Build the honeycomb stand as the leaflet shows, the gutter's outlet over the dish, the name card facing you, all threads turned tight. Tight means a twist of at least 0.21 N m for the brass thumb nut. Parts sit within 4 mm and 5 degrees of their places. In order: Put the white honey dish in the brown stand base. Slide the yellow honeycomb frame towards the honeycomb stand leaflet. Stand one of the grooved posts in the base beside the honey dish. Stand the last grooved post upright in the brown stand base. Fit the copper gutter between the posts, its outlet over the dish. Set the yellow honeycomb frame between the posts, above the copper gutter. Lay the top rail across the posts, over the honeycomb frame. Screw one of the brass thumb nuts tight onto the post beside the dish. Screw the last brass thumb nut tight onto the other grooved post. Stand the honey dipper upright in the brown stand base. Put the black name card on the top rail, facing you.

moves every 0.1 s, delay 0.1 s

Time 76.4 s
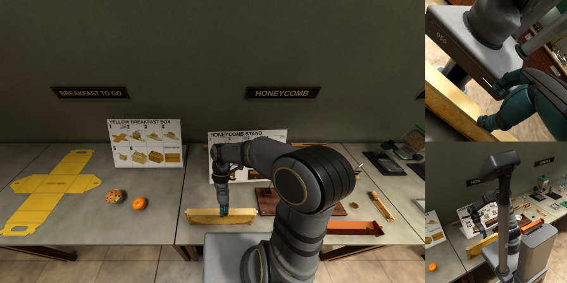C546 R512650309500600501498501400048t513509604i520569605m505570605e540555282 E500545

hold
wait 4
R502499501
hold
hold
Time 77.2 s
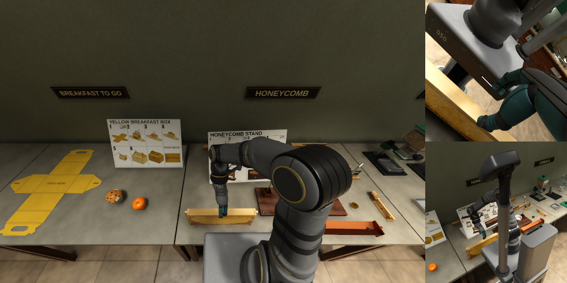C546 R511651309500600501499501400048t513509604i520569605m505570605e539555283 E500545

hold
hold
R500503500499499500500
R499506500
R499506500
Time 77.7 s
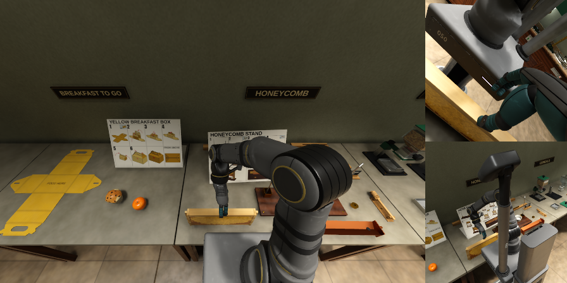C546 R511651309500600500500500400048t513509604i520569605m505570605e539555283 E500545

hold
hold
hold
hold
R501505500
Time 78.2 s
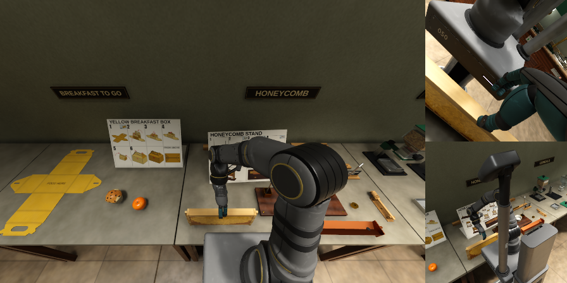C546 R511652309500600500500500400048t513509604i520569605m505570605e539556284 E500545

R501512500
R501522499
R501529499
R501532499
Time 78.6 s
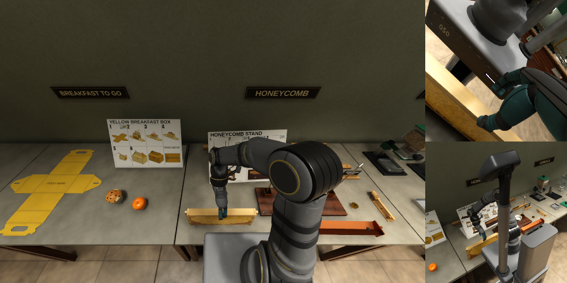C546 R511656309500600500500500400048t513509604i520569605m505570605e539557286 E500545

R501530500t500503500i500497500m500497500
R500524500t500505500i500495500m500495500
R500517500
R500509500501500500500t500505500i500495500m500495500
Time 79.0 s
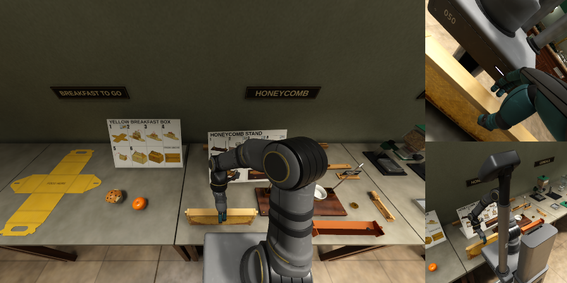C546 R511666309500600500500500400041t513512604i520566605m505567605e539560293 E500545

R501504500t500504500i500498500m500498500
Rt501515497i500493499m500493498
Rt500503500i500496500m500496500
Rt500503500i500492500m500492500
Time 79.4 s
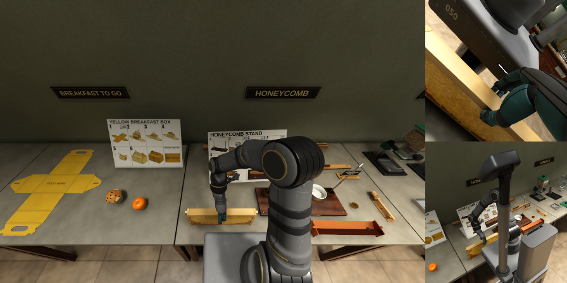C546 R511667309500600501500501400028t513520604i520561605m505561604e539561295 E500545

Rt500498501i500501501m500501501
Rt501514497i499495499m500496499
Rt503529489i499489496m500490495
Rt504535484i498484494m499485493
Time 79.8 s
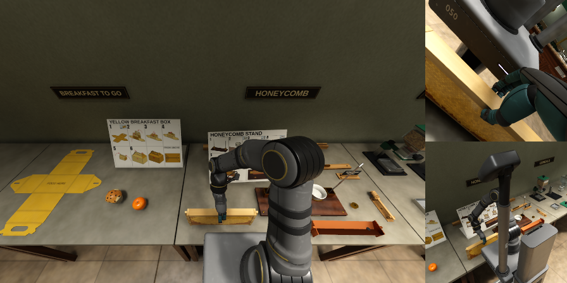C546 R511667309500600501500501400024t513522604i519558605m505559605e539561295 E500545

Rt504532485i498483494
Rt504533485i498481494m499482493
hold
Rt504533484
Rm500483493
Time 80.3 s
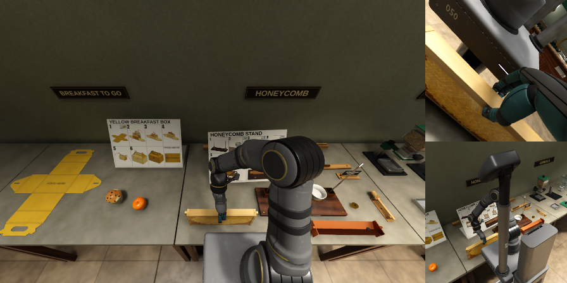C546 R511667309500600501500501400022t513523604i519558605m505558604e539561295 E500545

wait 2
R501497501t504532485i498483494m499484493
R501495504
R501492509
R501489516t503531486m500485494
R501488526
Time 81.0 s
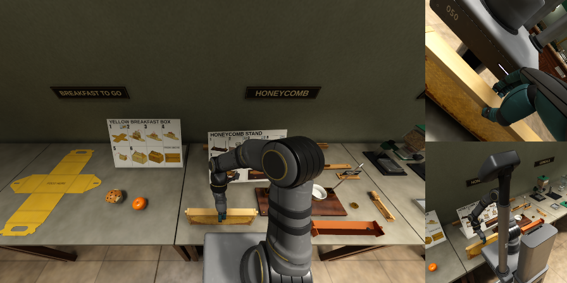C546 R511667310500600500500500400022t513523604i519558605m505557605e539561295 E500545

R502487534499500500500
R502490540
R502493544t503530487i499484495
R502496543
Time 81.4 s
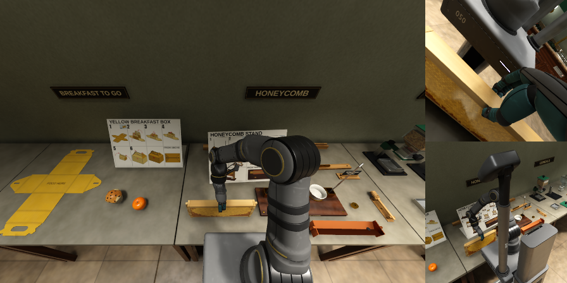C546 R512664319500600500500500400022t513523604i519557605m506558605e540564298 E500545

R502497540
R502497532
R501497523t503529488m499486494
R501497514
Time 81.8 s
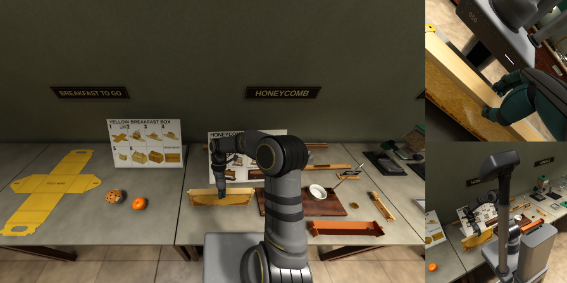C546 R512664331500600499500499400022t513523604i520557605m506558605e540569305 E500545

hold
Rt503528488i498485495
hold
hold
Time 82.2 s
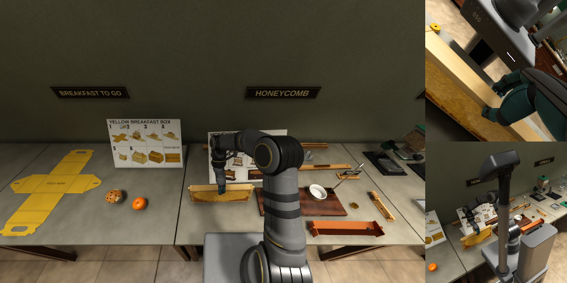C546 R512664335500600499500499400022t513523604i520557605m506558605e540571306 E500545

R500498499
R500500498499501501500
R500502498499502501500
R500504499
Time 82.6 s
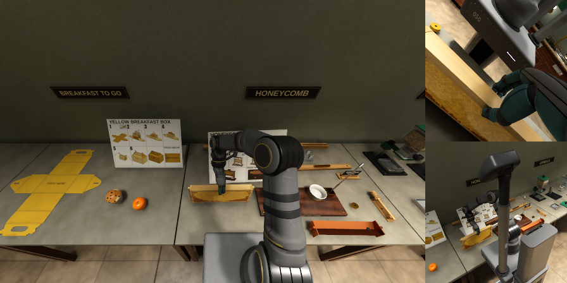C546 R512664335500600499500499400022t513523604i519557605m506558605e540571307 E500545

R501504499
R501503499
R501501499
hold
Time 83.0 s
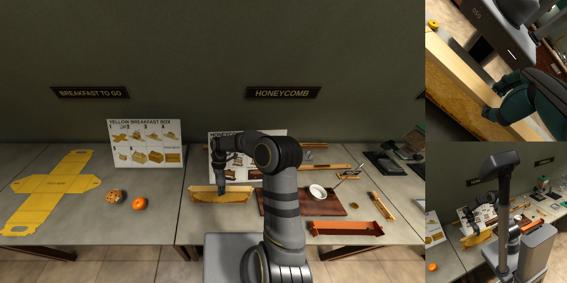C546 R512666335500600499498499400022t513523604i519557605m506558605e540572308 E500545

hold
hold
R501500500t503522492i499489497m499489496
Rt501508498i500496499m500496499e496499499
Rt500499500i500501500m500501500
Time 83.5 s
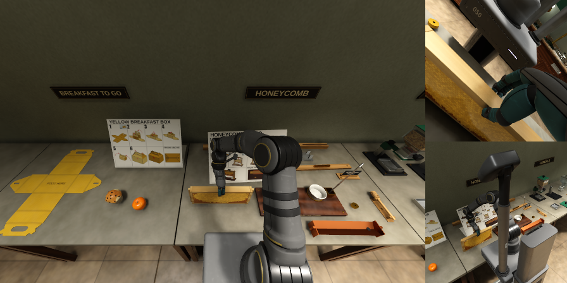C546 R512667335499600499498499400022t513523604i519558605m505558605e540573308 E500545

Rt500499500i500501500m500501500
Rt500498500i500502500m500502500
Rt500498500i500502500m500502500
Rt500493500i500505500m500505500
Rt500491500i500508500m500508500
